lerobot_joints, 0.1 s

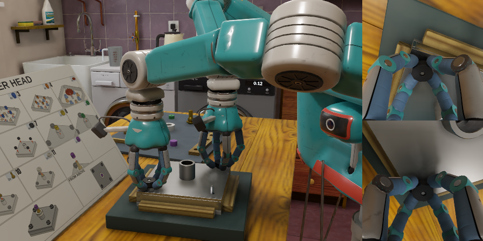R joints 124 40 -104 114 -65 61 -1, 367 -62 75, 1 0 -100, -5 -100 0, 20, tips 0 -17 122, 17 0 123, 0 17 122, -16 0 122. L joints 113 19 -100 61 -60 77 8, 527 -5 74, 0 1 -100, 65 -76 0, 19, tips 0 16 123, 16 0 123, 0 -16 122, -15 0 123. Torso joints 332. Base. Camera 606 666 383, -20 -94 -27, -98 21 -1
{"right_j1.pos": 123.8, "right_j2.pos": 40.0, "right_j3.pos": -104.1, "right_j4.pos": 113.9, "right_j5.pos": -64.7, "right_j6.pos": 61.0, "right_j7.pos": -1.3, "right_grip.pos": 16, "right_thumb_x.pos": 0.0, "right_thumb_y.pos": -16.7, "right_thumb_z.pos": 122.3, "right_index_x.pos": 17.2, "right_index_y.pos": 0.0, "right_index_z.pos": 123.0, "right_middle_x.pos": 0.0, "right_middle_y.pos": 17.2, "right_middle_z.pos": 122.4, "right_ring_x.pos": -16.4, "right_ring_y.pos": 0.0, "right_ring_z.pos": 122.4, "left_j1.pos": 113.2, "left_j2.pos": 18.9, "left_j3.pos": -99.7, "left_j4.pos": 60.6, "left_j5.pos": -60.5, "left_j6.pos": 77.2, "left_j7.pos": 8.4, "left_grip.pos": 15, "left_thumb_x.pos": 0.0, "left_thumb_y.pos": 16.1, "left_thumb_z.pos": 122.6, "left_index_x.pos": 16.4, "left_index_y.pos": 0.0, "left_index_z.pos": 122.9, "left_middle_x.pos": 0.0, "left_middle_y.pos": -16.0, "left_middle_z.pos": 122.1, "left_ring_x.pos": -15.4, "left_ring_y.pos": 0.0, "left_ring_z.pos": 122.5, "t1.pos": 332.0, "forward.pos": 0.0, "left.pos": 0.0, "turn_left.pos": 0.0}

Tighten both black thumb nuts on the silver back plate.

{"right_j1.pos": 127.8, "right_j2.pos": 39.2, "right_j3.pos": -108.2, "right_j4.pos": 114.0, "right_j5.pos": -61.0, "right_j6.pos": 57.8, "right_j7.pos": 23.0, "right_grip.pos": 5, "right_thumb_x.pos": 0.0, "right_thumb_y.pos": -8.8, "right_thumb_z.pos": 118.4, "right_index_x.pos": 3.0, "right_index_y.pos": 0.0, "right_index_z.pos": 116.0, "right_middle_x.pos": 0.0, "right_middle_y.pos": 4.2, "right_middle_z.pos": 116.4, "right_ring_x.pos": -2.4, "right_ring_y.pos": 0.0, "right_ring_z.pos": 116.4, "left_j1.pos": 111.6, "left_j2.pos": 19.2, "left_j3.pos": -96.4, "left_j4.pos": 60.6, "left_j5.pos": -63.7, "left_j6.pos": 78.9, "left_j7.pos": -17.2, "left_grip.pos": 3, "left_thumb_x.pos": 0.0, "left_thumb_y.pos": 4.5, "left_thumb_z.pos": 116.7, "left_index_x.pos": -3.5, "left_index_y.pos": -1.0, "left_index_z.pos": 112.0, "left_middle_x.pos": 0.0, "left_middle_y.pos": 0.9, "left_middle_z.pos": 113.1, "left_ring_x.pos": 3.5, "left_ring_y.pos": -1.0, "left_ring_z.pos": 111.6, "t1.pos": 330.4, "forward.pos": 0.0, "left.pos": 0.0, "turn_left.pos": 0.0}
